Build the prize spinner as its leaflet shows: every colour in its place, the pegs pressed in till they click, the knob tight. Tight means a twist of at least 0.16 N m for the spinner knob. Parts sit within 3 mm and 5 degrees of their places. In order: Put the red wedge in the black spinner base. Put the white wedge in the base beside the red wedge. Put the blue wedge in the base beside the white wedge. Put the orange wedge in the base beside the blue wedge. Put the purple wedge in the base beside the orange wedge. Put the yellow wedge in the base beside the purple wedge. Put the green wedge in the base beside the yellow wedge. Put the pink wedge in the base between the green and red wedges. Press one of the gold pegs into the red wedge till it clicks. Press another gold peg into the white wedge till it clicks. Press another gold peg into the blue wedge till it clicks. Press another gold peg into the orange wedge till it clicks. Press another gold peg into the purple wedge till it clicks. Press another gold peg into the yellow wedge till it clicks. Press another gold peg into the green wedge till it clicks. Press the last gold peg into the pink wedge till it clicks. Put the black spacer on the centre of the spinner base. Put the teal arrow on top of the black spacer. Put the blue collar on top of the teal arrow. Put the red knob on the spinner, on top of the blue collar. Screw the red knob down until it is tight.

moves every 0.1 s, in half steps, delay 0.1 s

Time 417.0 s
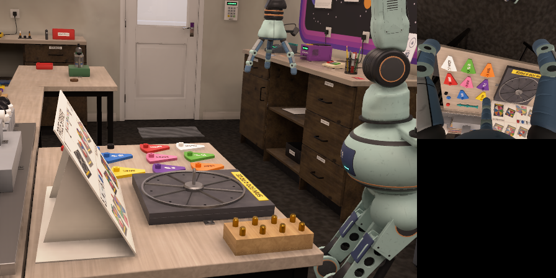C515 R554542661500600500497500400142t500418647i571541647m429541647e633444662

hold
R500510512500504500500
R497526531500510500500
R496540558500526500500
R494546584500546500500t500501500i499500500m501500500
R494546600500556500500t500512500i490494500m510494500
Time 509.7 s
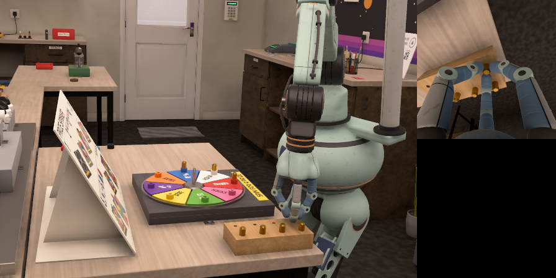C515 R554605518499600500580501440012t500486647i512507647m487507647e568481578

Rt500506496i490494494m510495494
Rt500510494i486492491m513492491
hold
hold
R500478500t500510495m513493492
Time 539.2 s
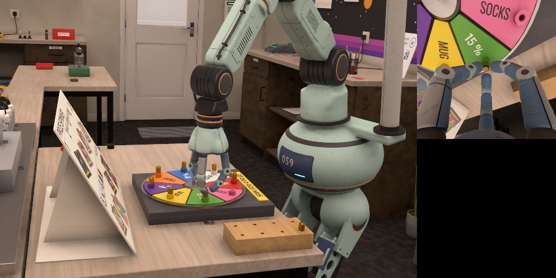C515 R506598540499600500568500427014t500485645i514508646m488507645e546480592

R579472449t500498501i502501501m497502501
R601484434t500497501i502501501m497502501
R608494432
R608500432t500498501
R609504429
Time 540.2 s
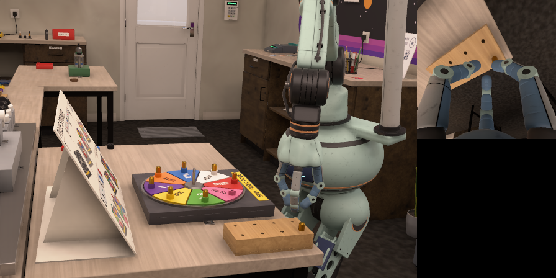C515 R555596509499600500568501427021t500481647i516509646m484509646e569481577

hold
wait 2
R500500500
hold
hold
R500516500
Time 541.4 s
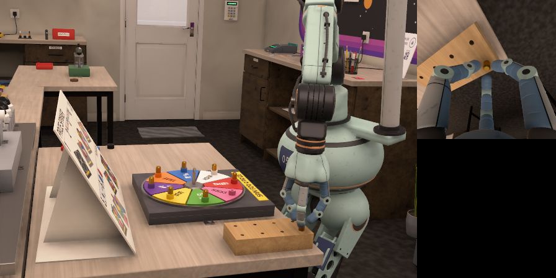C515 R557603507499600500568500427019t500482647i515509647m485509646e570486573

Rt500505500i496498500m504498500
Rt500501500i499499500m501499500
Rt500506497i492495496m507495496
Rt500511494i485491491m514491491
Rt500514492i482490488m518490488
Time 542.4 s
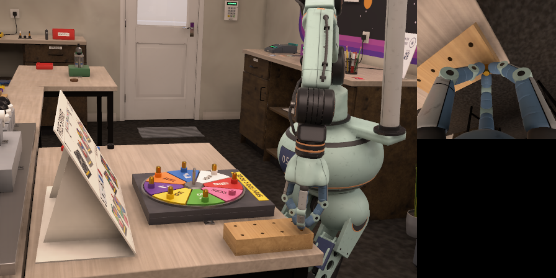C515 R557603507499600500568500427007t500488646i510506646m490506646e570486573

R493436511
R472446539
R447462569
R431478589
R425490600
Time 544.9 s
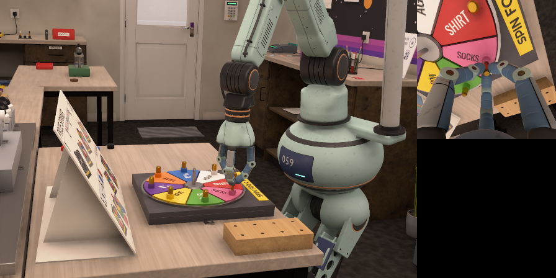C515 R522600554499600500568500427006t500489645i510506645m490506645e553469598

R501536502
R500526500
R501518502
R501510502
R501502502
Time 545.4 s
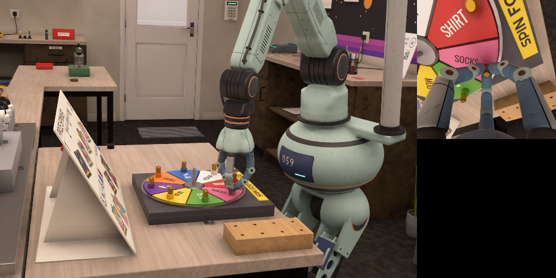C515 R522603554499600499568500427006t500489645i510505645m490506644e552471597

R501498502
R501494502
R501494502
R500494500m523487483
hold
hold
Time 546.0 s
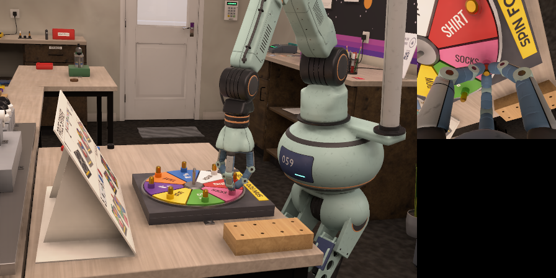C515 R522602554499600500568500427007t500489645i510506645m490506645e552471597

R501498502t500510495i487493493m512493493
R501500502t500501500i499500500m501500500
Rt500498500i502501500m498501500
R500494500t500500499i500500499m500500499
R499476503t500498499i501500499m499501499
R494456510t500496500i503501500m498501500
R479450540t500489501i510506501m491505501
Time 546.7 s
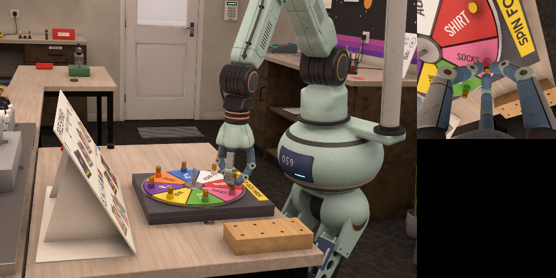C515 R522599555499600500568500427012t500486645i512507645m488507645e553469599

R462456567500502500500t500490501m491505501
R450470590500504500500t500493501i507504501m493504501
R442486601500504500500m496502501
R441496602502504499500t500498500
R446498595502504499500t500499500i501501500
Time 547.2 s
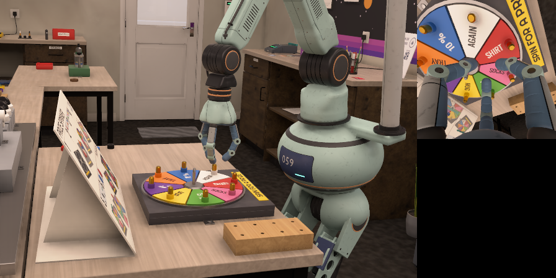C515 R510590576499600499566500425034t500475646i521512646m479512646e552462612

R458500576
R472500552
R484500525
R495500507
R500500500
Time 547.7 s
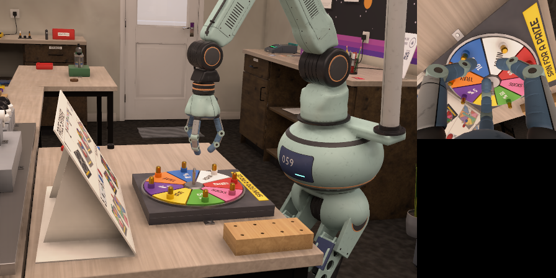C515 R501590591500600500565500424035t500474646i522513646m478512647e548460620

hold
hold
B508495498
B521487496
B534479494
B542474493
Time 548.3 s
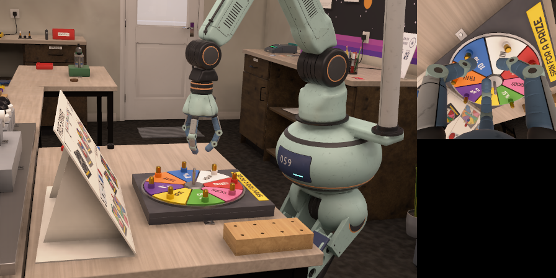C515 R498590591499600500565501424035t500474646i522513646m478512647e544460620

B543474493
B538477494
B527483495
B513492498
hold
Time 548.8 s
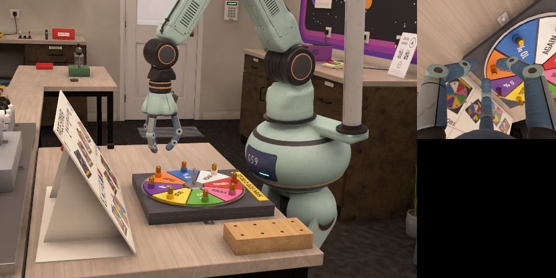C515 R471590592500600500563500422035t500474646i522513646m478512647e519460620

hold
hold
hold
hold
hold
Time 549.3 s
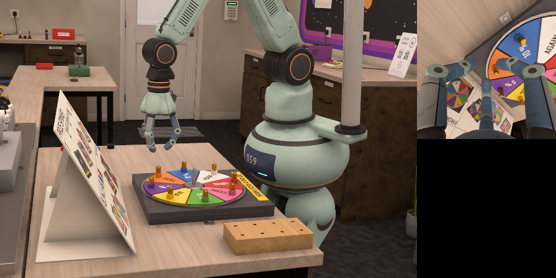C515 R471590592500600500563500422035t500474646i522513646m478512647e519460619

hold
R487508526
R470516553
R455520583500502500500
R445522602500504500500
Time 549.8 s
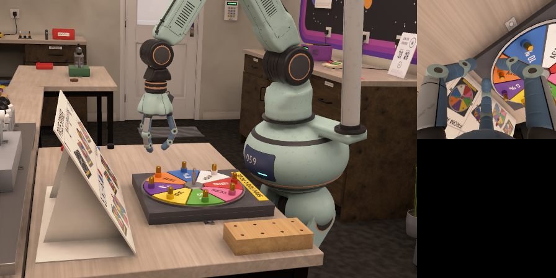C515 R468592598500600500563500422035t500474646i522513646m478512647e517461621

R439520612500504500500
R439518615500504500500
R439514615501504502500
R440514614503504501500
R439514615503504501500
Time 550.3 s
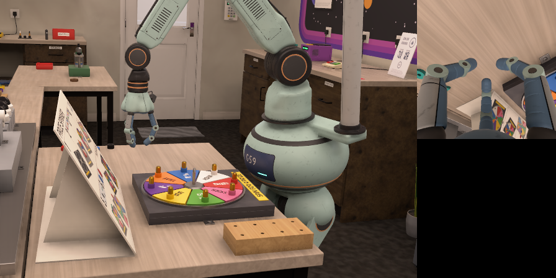C515 R452597627500600499560499420035t500474646i522513646m478512647e506466633

R437514616501504502500
R439514615501504502500
R439516612501504502500
R439520612
R441522607503502501500
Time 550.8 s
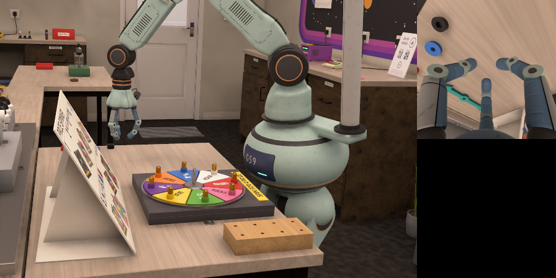C515 R435600658500600499557499418035t500474646i522513646m478512647e495475648

R454522586503502501500
R467518560
R483508528
R496502509
R500500500
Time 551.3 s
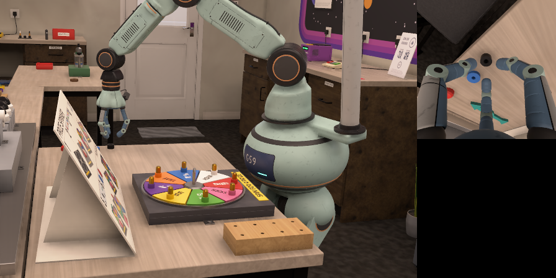C515 R425605679500600500556500417035t500474646i522513646m478512647e487486659

hold
hold
R500516496
R500534496
R498540497
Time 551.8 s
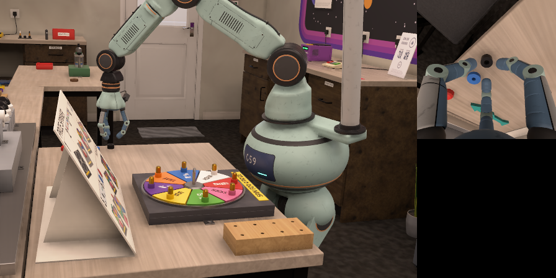C515 R425607678500600500556500417035t500474646i522513646m478512647e487487659

R499536498t500505500i495497500m505497500
R501526497t500502500i499499500m502499500
R500516500t500504499i494496498m507496498
Rt500504500i496497500m505497500
Rm504498500
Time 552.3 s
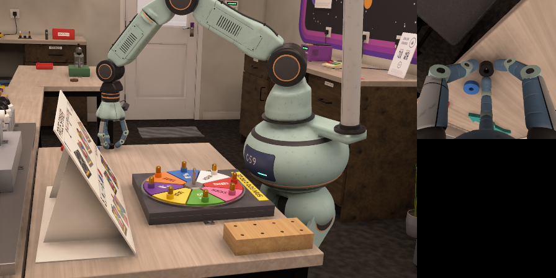C515 R424615678500600500556500417026t500478646i518510646m483510646e484492659

R500500500t500503501i498499501m503498501
Ri496498500
Rt500503498i495497497m505497497
Rt500507496i490495495m510494494
R501498497t500509496i489494494m512494493
R506478490
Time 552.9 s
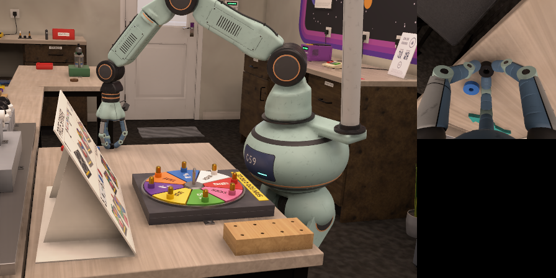C515 R424615678500600500556500417019t500481646i515509646m486508646e484492659

R516458475
R537454444500496500500
R557462415499494498500t500508496i489494494
R567472400499494498500
R572480395500492500500t500509495i488493493m512494493
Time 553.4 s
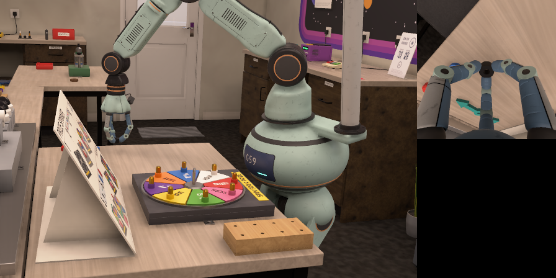C515 R432606666499600500558500419018t500482646i515509646m486508646e490481652

R571484393500492500500t500509496
R569486394499492498500
R571488393499492498500m512494494
R572488392499494498500
R572486395499494498500
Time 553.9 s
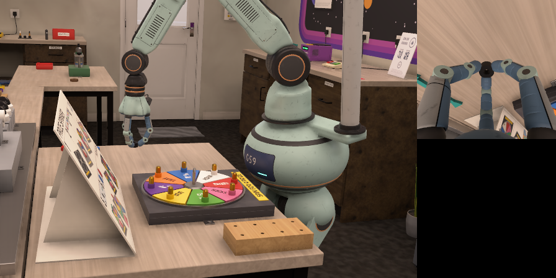C515 R451602637499600501564501423018t500482646i515508646m486508646e502469637

R570486396499492498500
R571486393499492498500
R571486393497494499500
R569486394497494499500
R569484394499492498500
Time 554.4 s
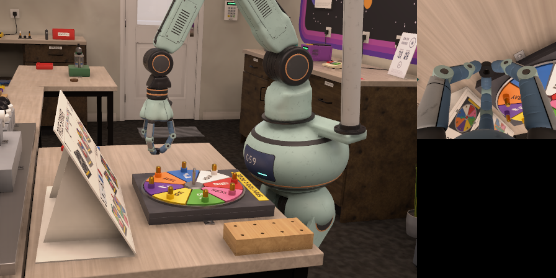C515 R471598609499600501569501427018t500482646i515508646m486508646e514462624

R569482394499492498500
R568480393499492498500
R569478394499492498500
R564480402499494498500
R550486421497496499500
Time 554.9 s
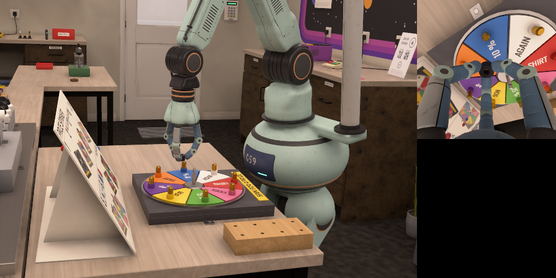C515 R490593580499600501574501433018t500482646i515508646m486508646e526459614

R533492445497496499500
R518496471
hold
hold
hold
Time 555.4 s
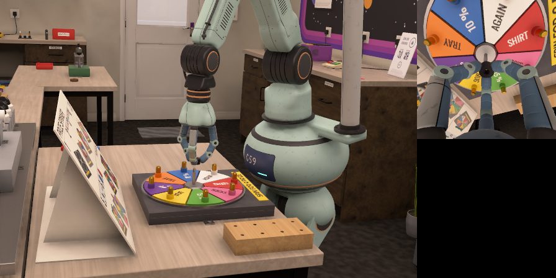C515 R498591568499600500576500434018t500482646i515508646m486508646e530459609

hold
R497508499
R496514498
R496516498
R499514498
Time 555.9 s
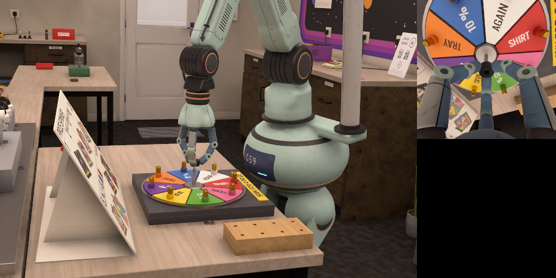C515 R498592568500600500576500434018t500482646i515508646m486508646e529460608

R500518500
R500526500
R500530500
R500530500
R500528500
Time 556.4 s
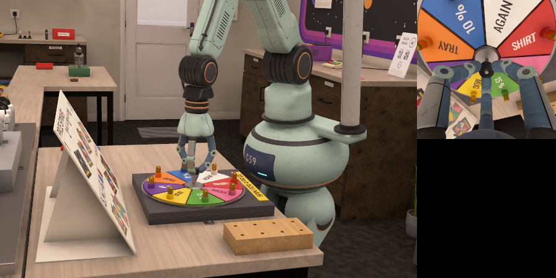C515 R498598567500600500576500434018t500482646i515508646m486508646e526463605

R500524500
R500520500
R500512500
R500506500
hold
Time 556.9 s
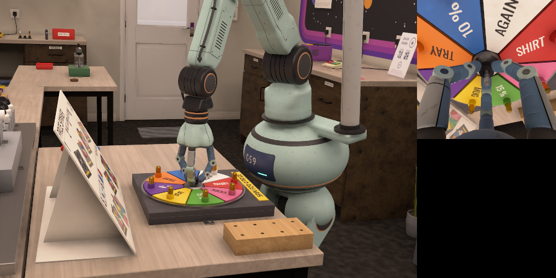C515 R498604567500600500576500434018t500482646i515508646m486508646e524466602

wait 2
Rt500505498i494496497m506497497
Rt500499500i499500500m501500500
Rt500498500i502501500m498501500
Rt500497500i502501500m497501500
hold
